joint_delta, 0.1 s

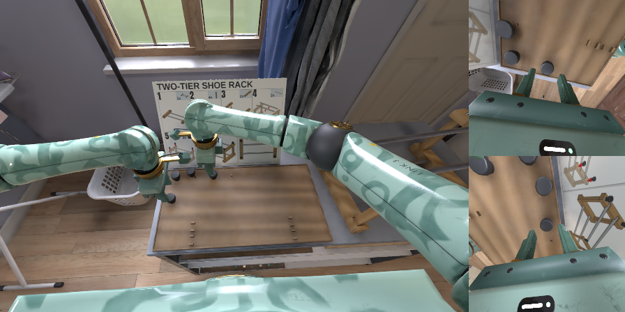R joints 70 -2 -84 67 97 -105 11, 465 56 83, 0 0 -100, 100 0 0, 43. L joints 71 46 -92 116 95 -95 12, 382 186 84, 1 -1 -100, -100 -2 -1, 45. Torso joints 388. Base. Camera 123 -4 595, 59 -3 -81, -5 -100 0

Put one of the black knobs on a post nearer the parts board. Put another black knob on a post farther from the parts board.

R481501498487475525478500 L478494498480476518479500 B500500500
